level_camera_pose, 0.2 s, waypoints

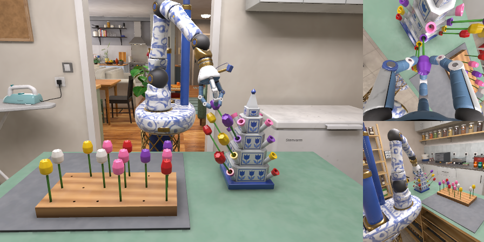R 133 186 875, 22 90 -37, -83 -2 -56, 27, tips 0 -21 147, 19 11 147, -19 11 147. Base. Camera 452, 0 28 96, 100 -1 0
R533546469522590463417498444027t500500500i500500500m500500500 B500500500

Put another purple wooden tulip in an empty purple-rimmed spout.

R533546469522590463417498444029t500499500i501501500m499501500
